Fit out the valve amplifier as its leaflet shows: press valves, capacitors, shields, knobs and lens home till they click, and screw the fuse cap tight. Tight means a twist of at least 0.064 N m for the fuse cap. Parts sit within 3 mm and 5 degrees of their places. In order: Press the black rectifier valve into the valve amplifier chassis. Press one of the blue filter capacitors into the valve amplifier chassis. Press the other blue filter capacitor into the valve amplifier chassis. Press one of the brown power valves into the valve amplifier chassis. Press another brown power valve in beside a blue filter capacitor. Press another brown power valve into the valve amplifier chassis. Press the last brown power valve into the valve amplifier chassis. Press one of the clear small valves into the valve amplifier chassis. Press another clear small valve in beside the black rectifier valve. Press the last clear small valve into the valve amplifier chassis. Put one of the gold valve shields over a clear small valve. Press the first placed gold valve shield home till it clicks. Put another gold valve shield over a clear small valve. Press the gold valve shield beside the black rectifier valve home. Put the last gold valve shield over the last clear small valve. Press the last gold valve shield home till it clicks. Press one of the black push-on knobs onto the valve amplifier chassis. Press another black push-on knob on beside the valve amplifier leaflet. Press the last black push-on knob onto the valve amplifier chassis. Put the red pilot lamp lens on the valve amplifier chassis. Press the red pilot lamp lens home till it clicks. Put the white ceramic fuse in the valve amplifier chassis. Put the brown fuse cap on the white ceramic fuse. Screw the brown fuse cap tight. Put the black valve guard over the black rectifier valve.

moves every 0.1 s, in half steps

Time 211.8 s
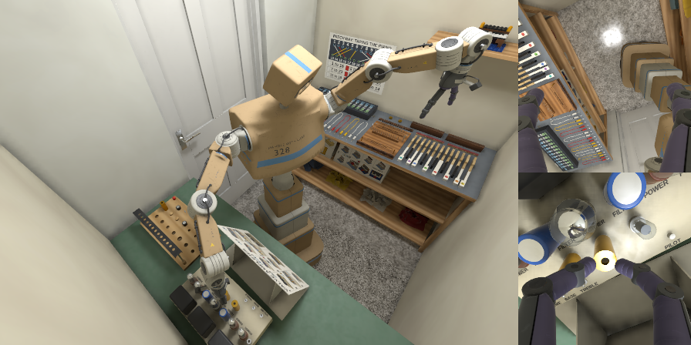C548 R446765334498600504474496597016t500485646i500517646e439672380 L659639453500600500411500453126t500575646i500426647e607607481

Rt500516493i500476489
Rt500506498i500492497
Rt500517492i500477488
Rt500496502i500505503
Rt500497502i500504503
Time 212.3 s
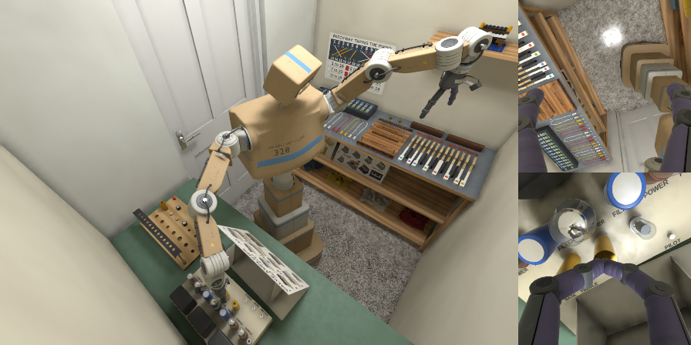C548 R446765334498600504474496597000t500493643i500505642e439672380 L659639453500600500411500453126t500575646i500426647e607607481

R501502504t500494503i500508504
R501508504
R501512504i500503502
R499514506
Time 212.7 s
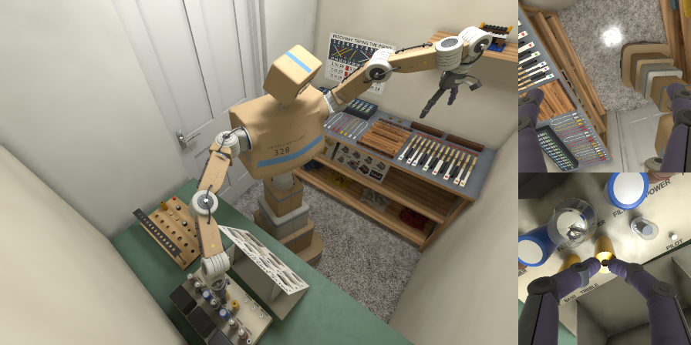C548 R446766334498600504474496597007t500488646i500511645e440673380 L659639454500600500411500453126t500575646i500426647e607607481

R499518506
R499522506i500502502
Rt500499501i500503502
Rt500503499i500496499
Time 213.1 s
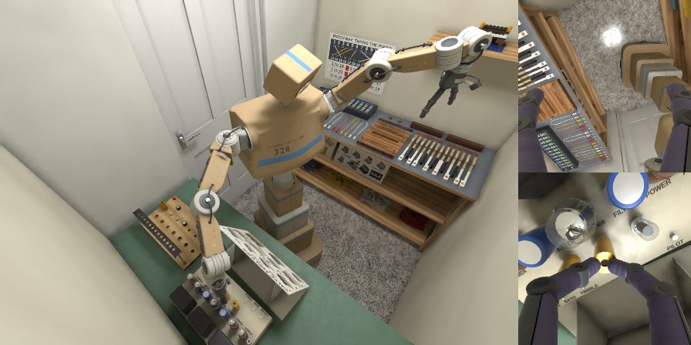C548 R446767334497600503474496597007t500488645i500511645e441674380 L660639454500600500411500453126t500575646i500426647e608608481

Rt500510496i500485494
Rt500518492i500475488
R499516506t500520490i500470484
R498500514t500510495i500486492
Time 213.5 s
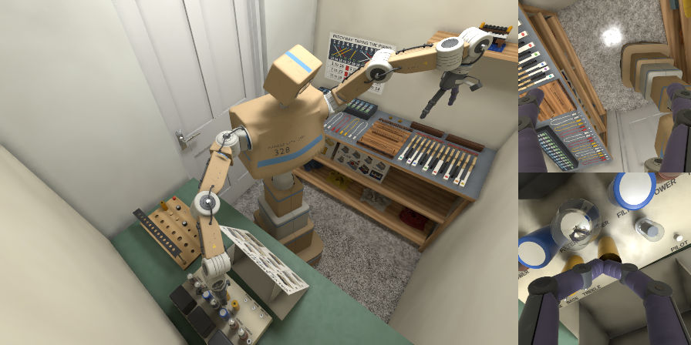C548 R447767333498600503474497597000t500493642i500504642e441674380 L660639453500600500411500453126t500575646i500426647e608608481

R496484518t500496501i500504501
R488462534t500487503i500517504
R477446552t500488503i500519505
R465462576t500490502
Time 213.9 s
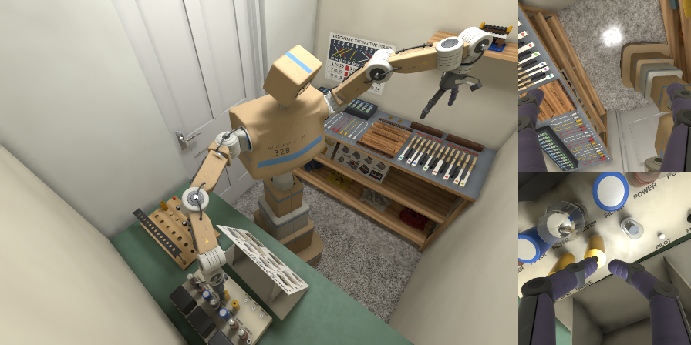C548 R444761338497600503474496597017t500482645i500515645e430669383 L659639453500600500411500454126t500575646i500426647e607607481

R456490595t500494501i500509502
R448504604502502499500t500493500i500508500
R445506604i500506500
R444506605500502497500
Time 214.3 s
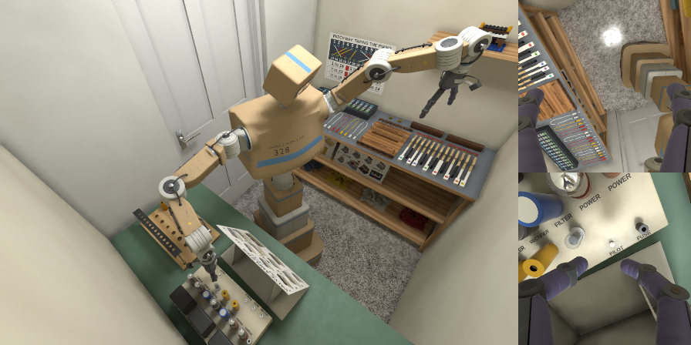C548 R434761358498600503475496597036t500473646i500526647e409668396 L659639454500600500412500453126t500575646i500426647e607608481

R444506602
R441506602500502500500
R440506600
R439506598e451506594
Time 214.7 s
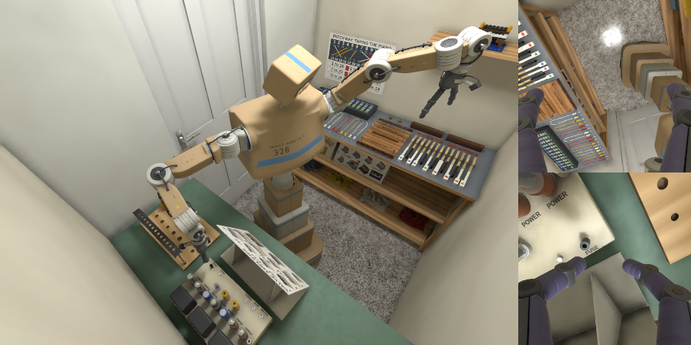C548 R421763378498600502476497597038t500472646i500527647e395669415 L659639454500600500411500453126t500575646i500426647e608608481

R438506594e457508600
R436508595500502497500
R435508594
R432506593
